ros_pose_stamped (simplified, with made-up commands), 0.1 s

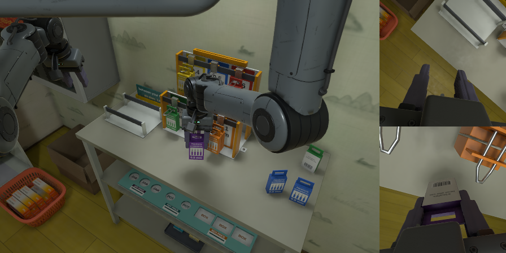R 270 -114 143, -6 1 -100, -3 -100 -1, 51. L 366 271 322, 34 0 -94, 0 -100 0, 40. Base. Camera -356 -109 753, 76 2 -65, 2 -100 -1
right_pose: {position: {x: 0.2697, y: -0.1144, z: 0.1428}, orientation: {x: -0.999, y: 0.017, z: 0.030, w: 0.007}}
right_gripper: {position: 0.0507}
left_pose: {position: {x: 0.3656, y: 0.2705, z: 0.3217}, orientation: {x: 0.985, y: 0.000, z: 0.174, w: 0.001}}
left_gripper: {position: 0.0401}
base: {forward: 0.0000, left: 0.0000, turn_left: 0.000}

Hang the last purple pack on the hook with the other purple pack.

right_pose: {position: {x: 0.3022, y: -0.0872, z: 0.1348}, orientation: {x: -0.987, y: 0.160, z: 0.016, w: 0.001}}
right_gripper: {position: 0.0492}
left_pose: {position: {x: 0.3660, y: 0.2708, z: 0.3220}, orientation: {x: 0.985, y: 0.000, z: 0.174, w: 0.001}}
base: {forward: 0.0001, left: 0.0001, turn_left: 0.000}
